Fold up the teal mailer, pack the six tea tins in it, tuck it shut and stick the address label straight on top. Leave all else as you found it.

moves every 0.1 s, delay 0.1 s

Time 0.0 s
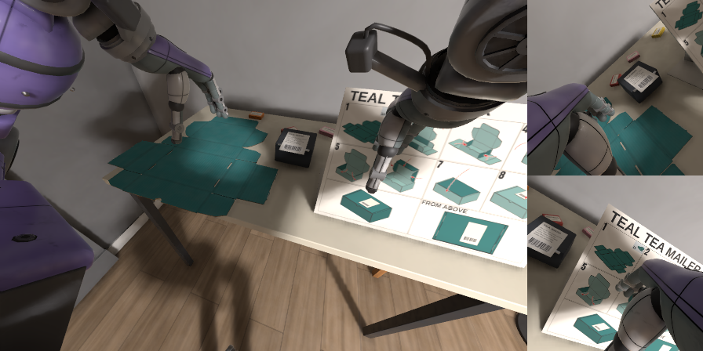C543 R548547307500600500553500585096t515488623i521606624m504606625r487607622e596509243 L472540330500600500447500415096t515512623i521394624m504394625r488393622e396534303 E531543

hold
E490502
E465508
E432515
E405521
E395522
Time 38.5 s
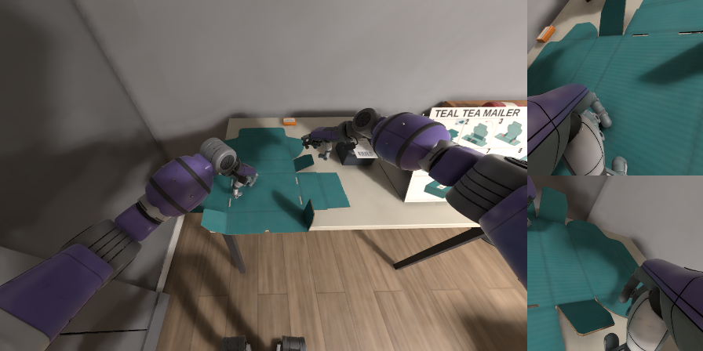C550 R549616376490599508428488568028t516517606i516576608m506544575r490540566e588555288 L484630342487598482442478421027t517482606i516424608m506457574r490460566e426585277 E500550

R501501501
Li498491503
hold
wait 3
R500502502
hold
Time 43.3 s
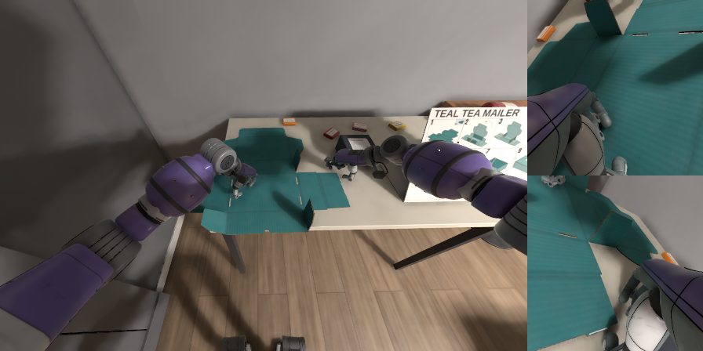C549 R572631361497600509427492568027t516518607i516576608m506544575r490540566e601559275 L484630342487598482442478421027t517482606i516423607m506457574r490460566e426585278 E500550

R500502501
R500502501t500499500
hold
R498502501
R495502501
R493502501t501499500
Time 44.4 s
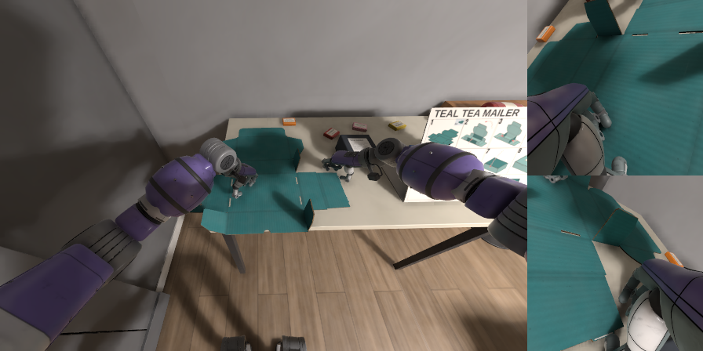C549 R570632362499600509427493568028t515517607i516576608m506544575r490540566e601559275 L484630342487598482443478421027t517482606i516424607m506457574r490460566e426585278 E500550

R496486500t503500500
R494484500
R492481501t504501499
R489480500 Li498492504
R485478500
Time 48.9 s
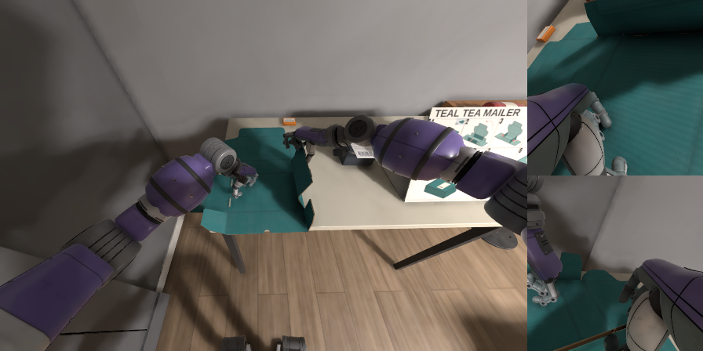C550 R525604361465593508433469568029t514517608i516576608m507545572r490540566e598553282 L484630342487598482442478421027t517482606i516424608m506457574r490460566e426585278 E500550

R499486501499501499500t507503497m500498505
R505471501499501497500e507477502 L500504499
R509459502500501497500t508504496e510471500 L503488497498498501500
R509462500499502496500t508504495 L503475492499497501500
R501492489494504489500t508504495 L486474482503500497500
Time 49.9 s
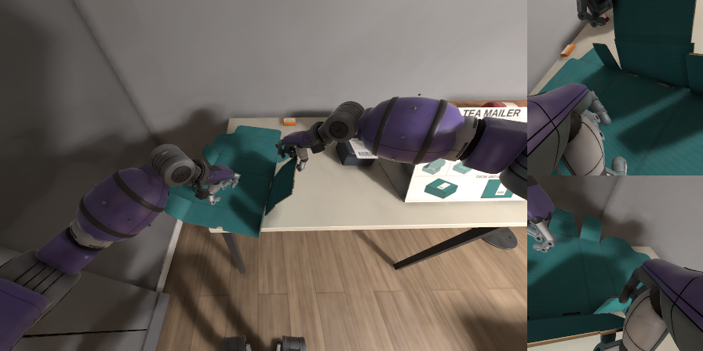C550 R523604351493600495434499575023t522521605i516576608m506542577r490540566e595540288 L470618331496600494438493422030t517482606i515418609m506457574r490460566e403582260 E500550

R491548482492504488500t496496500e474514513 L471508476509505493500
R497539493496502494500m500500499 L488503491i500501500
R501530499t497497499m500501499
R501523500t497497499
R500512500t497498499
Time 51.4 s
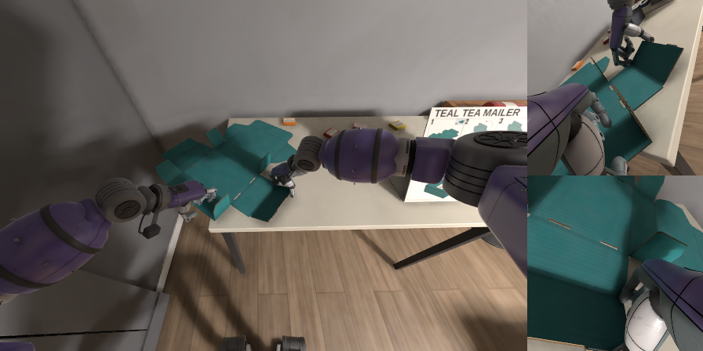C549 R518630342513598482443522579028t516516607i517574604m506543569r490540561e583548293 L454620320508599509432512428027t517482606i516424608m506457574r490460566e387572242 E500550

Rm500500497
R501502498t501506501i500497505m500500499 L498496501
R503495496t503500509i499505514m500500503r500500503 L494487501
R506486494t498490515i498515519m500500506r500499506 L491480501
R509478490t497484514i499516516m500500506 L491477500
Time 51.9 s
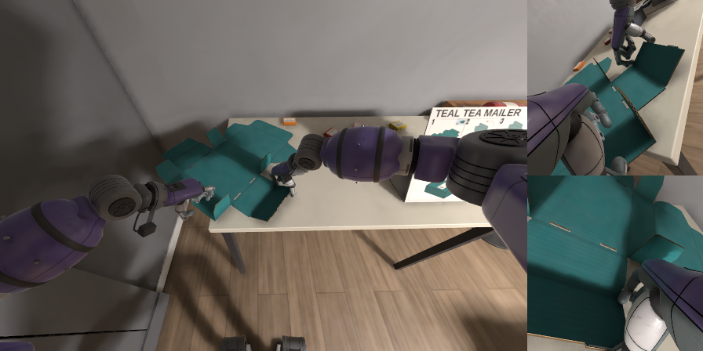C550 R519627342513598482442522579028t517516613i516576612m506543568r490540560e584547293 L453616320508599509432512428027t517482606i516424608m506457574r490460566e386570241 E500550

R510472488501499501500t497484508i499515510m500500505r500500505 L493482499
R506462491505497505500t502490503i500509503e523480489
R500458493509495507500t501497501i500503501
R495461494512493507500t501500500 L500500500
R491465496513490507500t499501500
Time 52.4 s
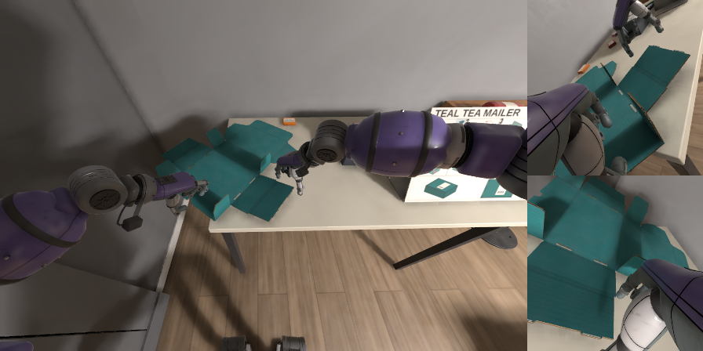C550 R521610337508599492437511577056t516498625i515595626m506543574r490540566e594539288 L451611320508599509432512428027t517482606i516424608m506457574r490460566e383565241 E500550

R488472498513489505500
R485476500514488504500 L500501500
R484478500514487504500
R488483500510490503500
R494491500505495502500
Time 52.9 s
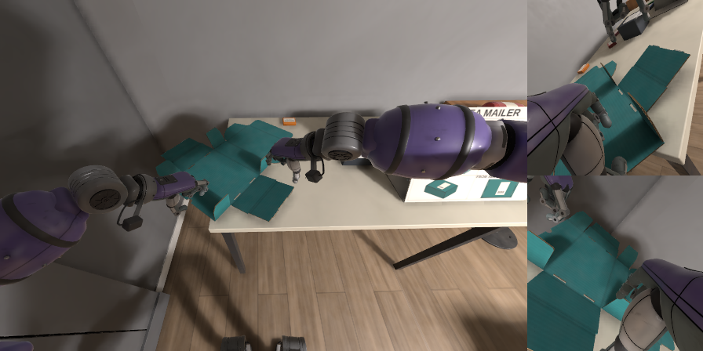C550 R514596338499599517423488562055t515499625i515594626m506543574r490540566e600537284 L451611320508599509432512428027t517482606i516424608m506457574r490460566e383565241 E500550

R498498500
R500501500500500500500
hold
Rt500499500i500502499m500501501
Rt500491498i501511496m499504512r500500506
R500500500t500478493i503523490m498527535r498509528
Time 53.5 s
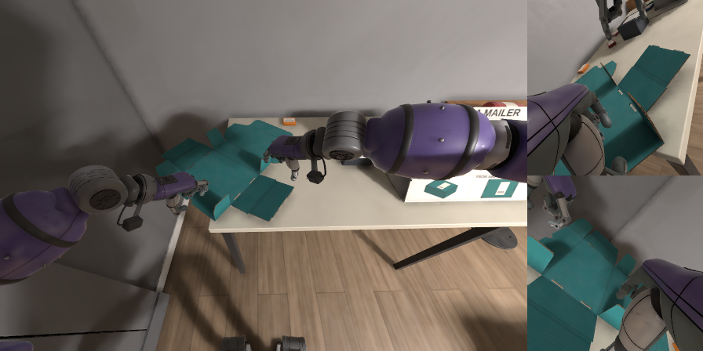C550 R513595338497598520421486560055t515499625i515595626m506543574r490540566e600537283 L451611320508599509432512428027t517482606i516424608m506457574r490460566e383565241 E500550

Rt501470486i505530484m498564538r496547548
Rt500474484i505522487m499579521r496581535
Rt499485489i503515490m500559502r497578512
Rt499494493r502549492
Rt500498497m500511495r502516493
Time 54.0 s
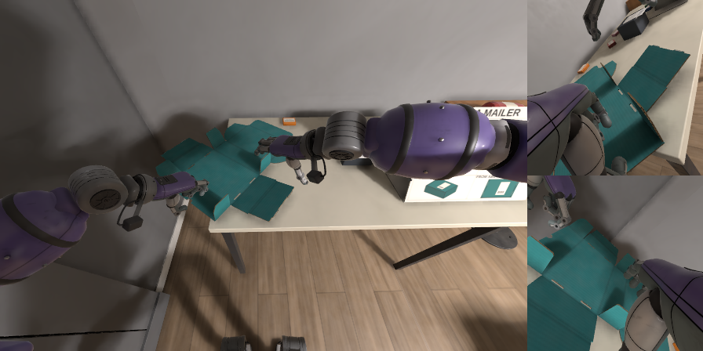C550 R513595338497598520421486560096t515466609i520626609m504619613r486611614e600537283 L451611320508599509432512428027t517482606i516424608m506457574r490460566e383565241 E500550

Rr502508495
R495503512499500499500t500505505i500493505m500497504r501496504
R487508533496499498500t500512510i500488510m500490510r500490509e472492523
R480512551493499496500t500511509i500487510m500489510e455491533
R479512557492499496500t500510507i500488509m500488509r500488508
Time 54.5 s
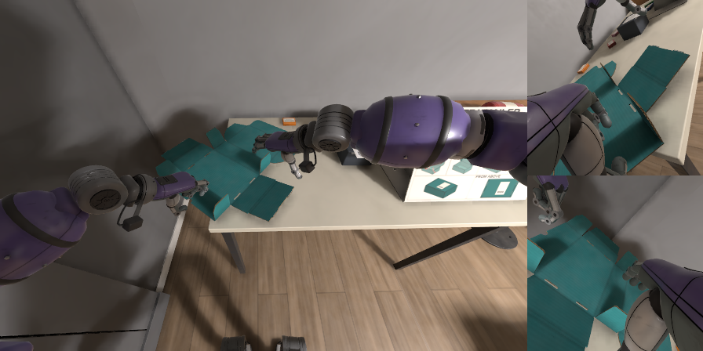C550 R509597346499599516421490560096t515471613i521622614m504623615r488622612e595536288 L451611320508599509432512428027t517482606i516424608m506457574r490460566e383565241 E500550

R480513551493499497500i500487508m500486508r500487508
R484516542495499497500t500504502i500487507m500487506r500488506
R490519527497500498500t500504501i500486505m500487503r500488503
R496520512t500505503i500488503m500488501r500488501
R499520503t500507504i500492501m500489500r500488500
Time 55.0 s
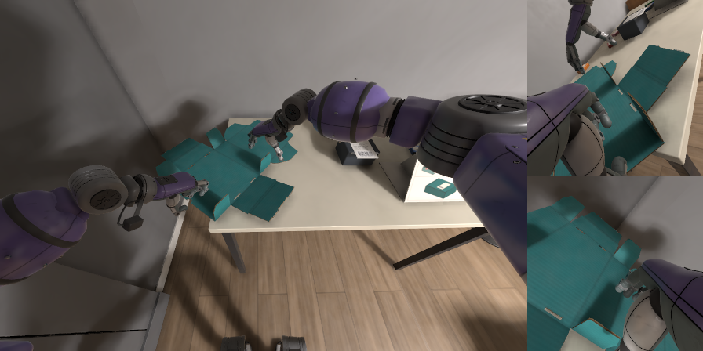C550 R502605367504600505420501559096t515481619i520602625m504603625r488603621e572539300 L451611320508599509432512428027t517482606i516424608m506457574r490460566e383565241 E500550

R500520500t500508504i501491500m500487500r500488500
R500520500t500509504i501489500m500487500r500488500
R500521500t500511502i500488500m500488500r500488500e495508500
R501516500t500510501i500488500m500488500r500488500e496506500
R500507500t500512500i500488500m500488500r500488500
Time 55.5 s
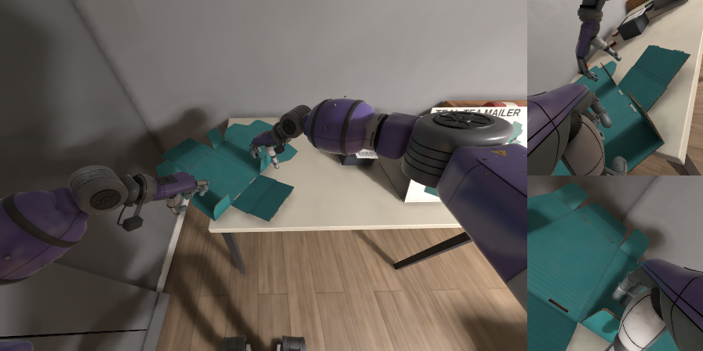C550 R502616367504600505420500560076t515494624i521586625m504584625r488584622e568545300 L451611320508599509432512428027t517482606i516424608m506457574r490460566e383565241 E500550

Rt500512500i500488500m500488500r500488500
Rt500513500i500488500m500488500r500488500
Rt500513500i500488500m500490500r500490500
Rt500513500i500494500m500495500r500495500
Rt500505500i500494500m500495500r500495500
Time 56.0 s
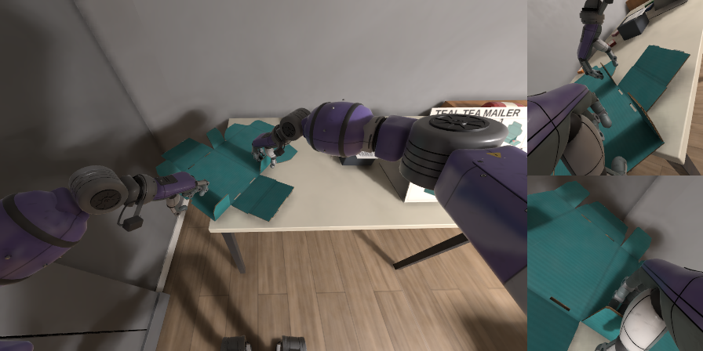C550 R502617367504600505420500560040t515512624i521567626m504567625r488567622e568546300 L451611320508599509432512428027t517482606i516424608m506457574r490460566e383565241 E500550

Rt500505500i500494500m500495500r500495500
Rt500505500
Rt500506500i500494500m500495500r500495500
Rt500506500i500494500m500495500r500495500
Rt500506500i500494500r500495500
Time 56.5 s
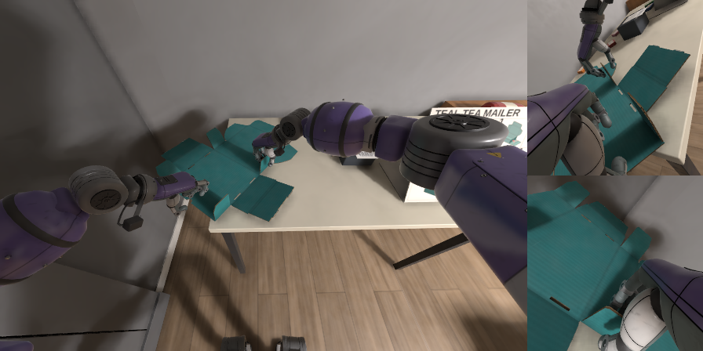C550 R502617367504600505420500560023t515521624i521560626m504560625r488560622e568546300 L451611320508599509432512428027t517482606i516424608m506457574r490460566e383565241 E500550

Rt500506500i500494500m500495500r500495500
Rt500506500i500494499m500495500r500495500
Rt500506500m500495500r500495500
Rt500506500m500496500
Rt500506500i500499500
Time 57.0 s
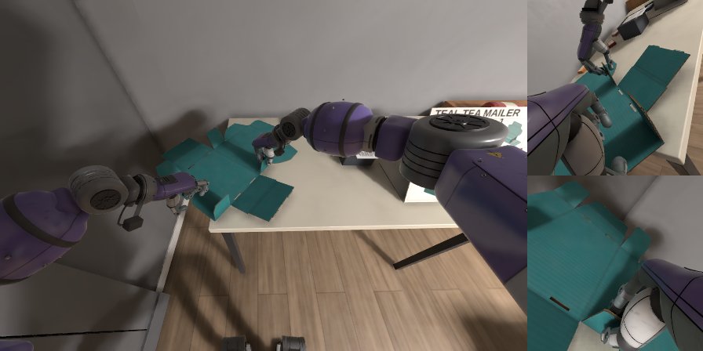C550 R502617367504600505420500560008t515529624i521551625m504553625r488553622e568546300 L451611320508599509432512428027t517482606i516424608m506457574r490460566e383565241 E500550

Rt500506500
Rt500506500
Rt500502500r500498500
Rt501512496i499493497m500496498r500496500
Rt502523490i498486494m500492496r500496500
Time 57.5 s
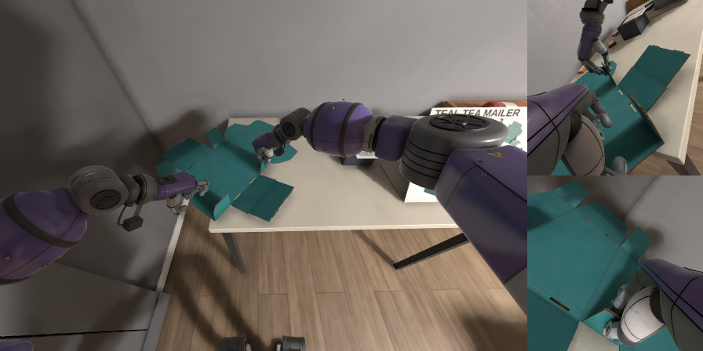C550 R502617367504600505420500560001t515535625i521551625m504551626r488551622e568546300 L451611320508599509432512428027t517482606i516424608m506457574r490460566e383565241 E500550

Rt504531485i498482491m500490495r501495498
Rr501494497
Rt504530485i500482491m501490495r501494497
Rm502491495
hold
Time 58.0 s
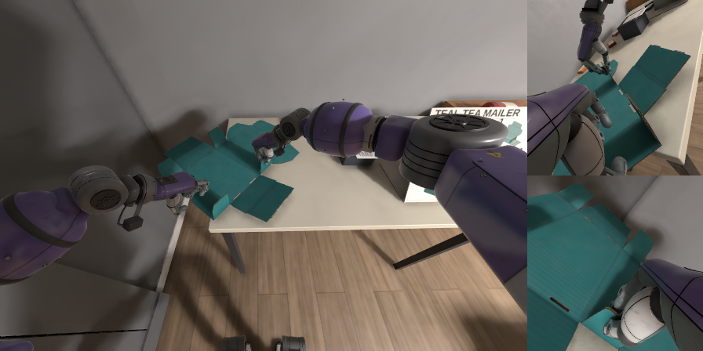C550 R502617367504600506420500559000t515537624i521549625m503549625r488549622e568546300 L451611320508599509432512428027t517482606i516424608m506457574r490460566e383565241 E500550

hold
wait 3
R500499499
hold
hold
hold
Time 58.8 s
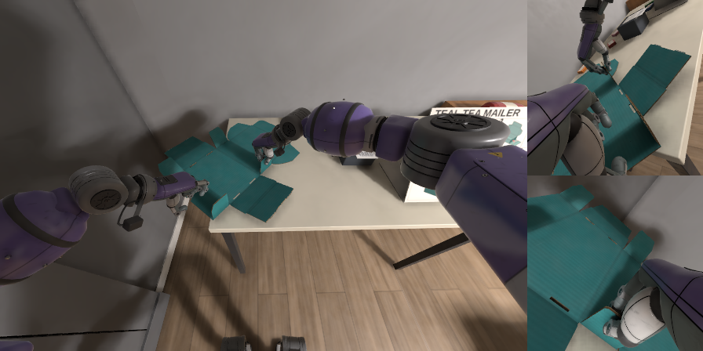C550 R502617367504600505420500559000t516537624i521549625m504549625r487548622e568545300 L451611320508599509432512428027t517482606i516424608m506457574r490460566e383565241 E500550

R506500500500498500500
R511500500500495500500
R516500499500493500500
R518500499500492500500t502530486
R520500498500491500500
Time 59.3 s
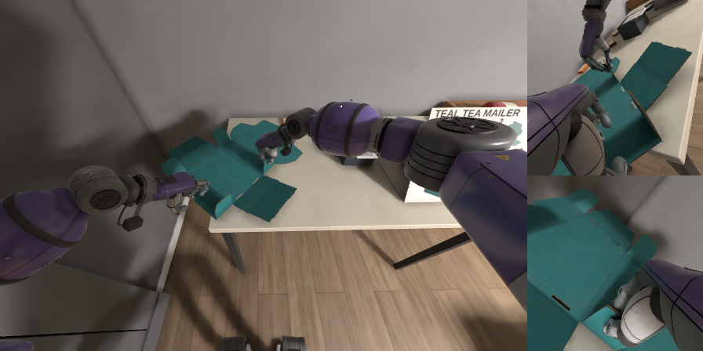C550 R506616367504600506416500554000t516537624i522550625m504549625r488547621e571547299 L451611320508599509432512428027t517482606i516424608m506457574r490460566e383565241 E500550

R522500499500491500500
R523500499500490500500
R522500499500489500500
R523500500500488500500
R523501500500488500500
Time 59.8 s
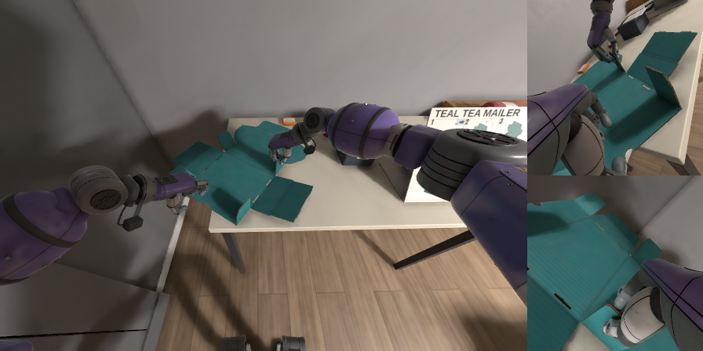C550 R517616366503600507408500539000t516537624i522550625m504548624r488546621e577550296 L451611320508599509432512428027t517482606i516424608m506457574r490460566e383565241 E500550

R522500502500488500500
R522500502499488499500t500530486i497480490m501493496r500498499
R521500503500488499500
R519500503500488500500
R518500504500489500500
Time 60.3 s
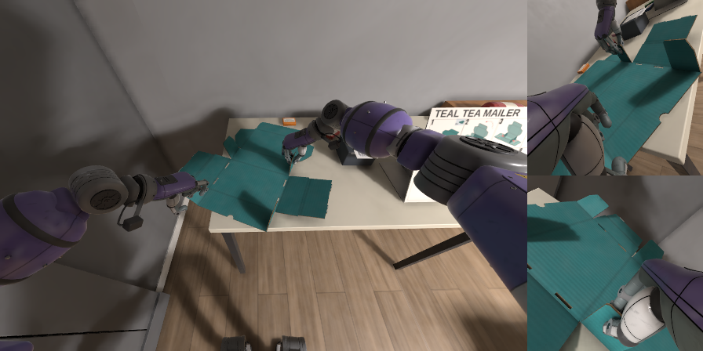C550 R529617366501600507402500518000t516538624i522550625m505548625r488546621e577552295 L451611320508599509432512428027t517482606i516424608m506457574r490460566e383565241 E500550

R517500504500490499500
R514500504500491499500
R513500503500492499500
R511500502500493500500
R509500502500493500500
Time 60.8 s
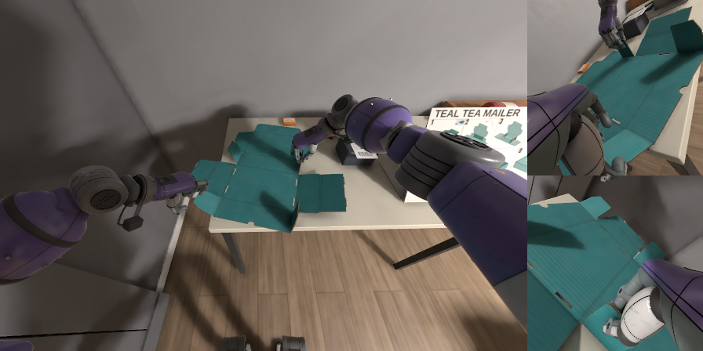C550 R537617368500600507400500501000t517538624i522551626m505548625r488545621e569552298 L451611320508599509432512428027t517482606i516424608m506457574r490460566e383565241 E500550

hold
R501500500t499529486i497478489
hold
hold
R500500498500497499500
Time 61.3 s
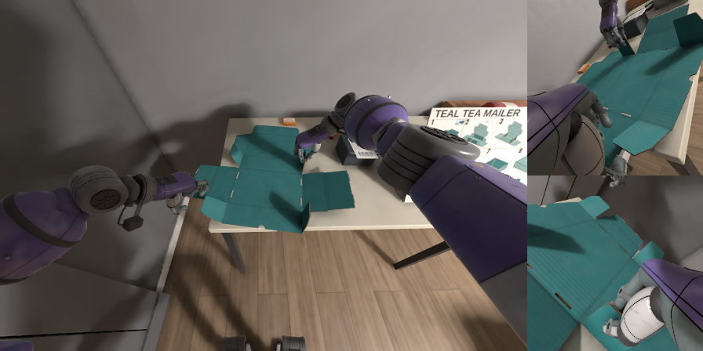C550 R539617368499600507400500495000t516538624i521551625m505548625r487545621e563551300 L451611320508599509432512428027t517482606i516424608m506457574r490460566e383565241 E500550

R500500496500495500500
R499500494500493500500
R499500494500493500500
R499500494500493500500
R499500496500495500500t499522491i498483492m500495497r501500500
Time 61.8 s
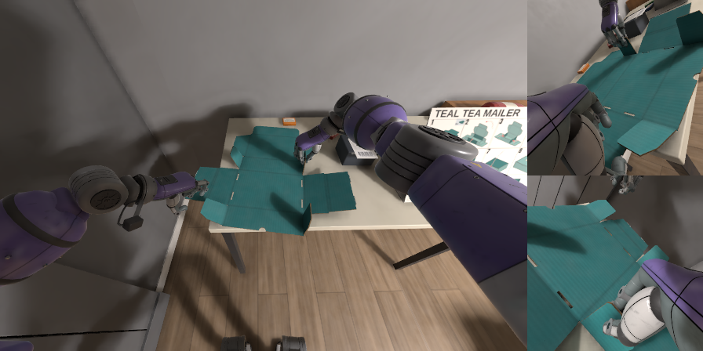C550 R539617367499600507401500486000t516538624i521551626m505548624r488545620e562550300 L451611320508599509432512428027t517482606i516424608m506457574r490460566e383565241 E500550

R500500497t499508497i499494497m500498499r500500501
Rt500499500i499500500m500501500r500501500
Rt499499500i499501500m500502500r499502500
Rt499498500i500502500m500502500r500503500
Rt499498500i500502500m500503500r500503500
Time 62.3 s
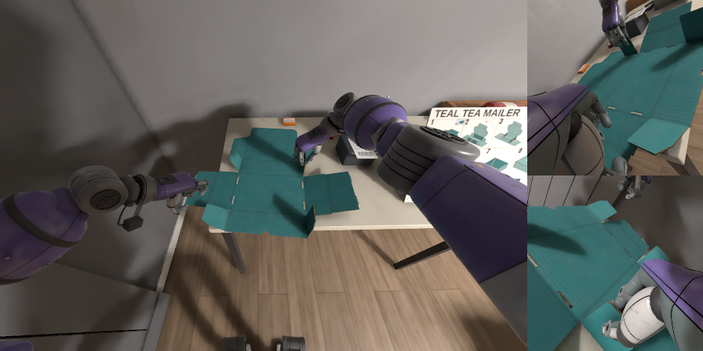C550 R539617365499600507402500482000t517536624i521553626m506549625r488545620e562551300 L451611320508599509432512428027t517482606i516424608m506457574r490460566e383565241 E500550

Rt499495499i500507499m500508500r500508500
Rt499489500i500515501m500514501r500515501
Rt499485500i500517500m499513500r500520502
Rt499489501i500513500m499515501r500514501
Rt499496500m499510500r500510500
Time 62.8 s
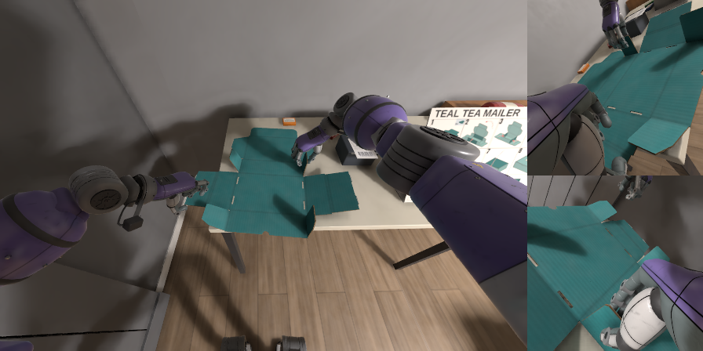C550 R539617365499600507402500482024t516526624i521566626m506562625r488560621e562551300 L451611320508599509432512428027t517482606i516424608m506457574r490460566e383565241 E500550

Rr500507500
Rt500501500
hold
hold
hold
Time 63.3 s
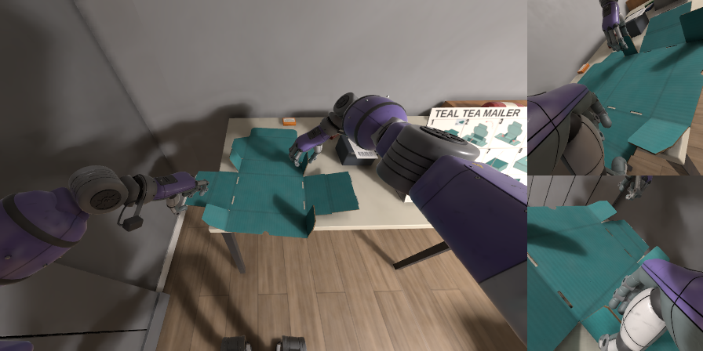C550 R539617365499600507402500482036t515521624i521572626m505572625r488573622e562551300 L451611320508599509432512428027t517482606i516424608m506457574r490460566e383565241 E500550

R500499500t500498500i500503500m499503500r500503500
R500495500502502500500t500496500i500504500m499504500r500504500
R500489497504505500500e547497488
R501486494505507500500m500502500e552495485
R500486493504507501500e540494486
R498482492505510501500
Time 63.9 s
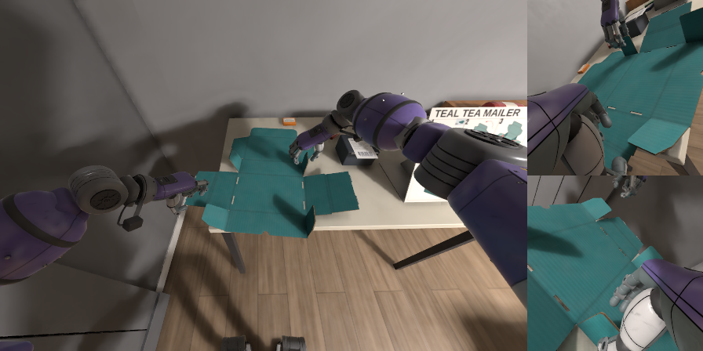C550 R539612364500599512401501489043t515518624i521576626m504576625r488577622e576549296 L451611320508599509432512428027t517482606i516424608m506457574r490460566e383565241 E500550

R497477488506514501500
R493479482503519500500
R486488476497522498500
R479499474492524498500 L507508499500502500500
R476508475490526498500e503488500 L519522496500504500500
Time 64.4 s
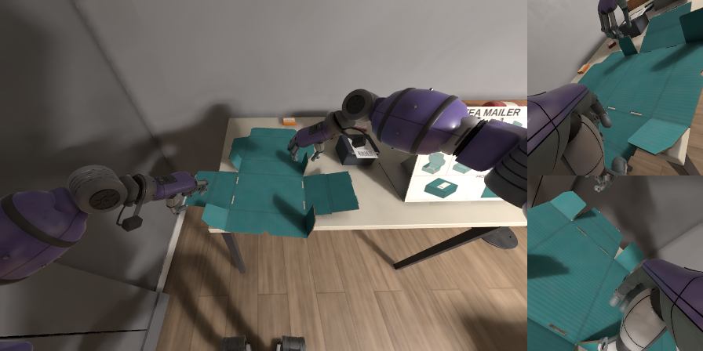C550 R535604356507599514402504520044t515517624i521576626m504576625r488577622e594543287 L451611320508599509431512428027t517482606i516424608m506457574r490460566e383565241 E500550

R477513477489526498500 L522524495500504500500
R476513478489526497500 L514514497
R476513477489526497500 L504504499
R477511477490526498500
R478512477490526498500
